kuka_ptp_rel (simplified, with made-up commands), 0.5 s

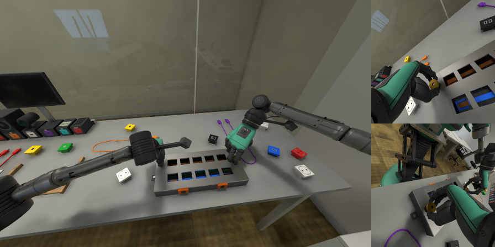R joints 87 42 -84 79 119 -93 -100, 481 -158 871, 0 1 -100, -73 69 0, 20, tips 15 30 124, 24 66 125, 5 64 125, -10 40 61, -21 40 55. L joints 55 49 -59 132 28 -100 81, 446 139 871, 1 -1 -100, -96 -29 0, 20, tips 15 -29 124, 24 -63 125, 6 -66 124, -10 -40 61, -21 -39 55. Torso joints 218. Base. Head 5 29. Camera 160 9 1280, 79 8 -61, 9 -100 -1

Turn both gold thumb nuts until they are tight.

R: PTP_REL {A1 -2.43, A2 14.76, A3 0.80, A4 17.42, A5 -3.86, A6 26.06, A7 35.75}
R: GRIP(6.2)
R: SET_thumb({thumb_x -0.9, thumb_y -11.0, thumb_z 4.3})
R: SET_index({index_x 1.2, index_y 6.9, index_z 2.4})
R: SET_middle({middle_x 1.3, middle_y 6.2, middle_z 2.7})
R: SET_ring({ring_x 0.1, ring_y 0.8, ring_z -2.6})
R: SET_little({little_x -0.8, little_y 2.2, little_z -3.9})
L: PTP_REL {A1 -0.97, A2 15.01, A3 3.32, A4 -0.43, A5 20.30, A6 33.93, A7 -40.54}
L: GRIP(5.9)
L: SET_thumb({thumb_x -3.9, thumb_y 20.7, thumb_z 11.4})
L: SET_index({index_x 1.4, index_y -12.0, index_z 5.1})
L: SET_middle({middle_x 0.1, middle_y -10.4, middle_z 6.0})
L: SET_ring({ring_x 0.2, ring_y -0.9, ring_z -3.2})
L: SET_little({little_x -0.8, little_y -1.0, little_z -2.8})
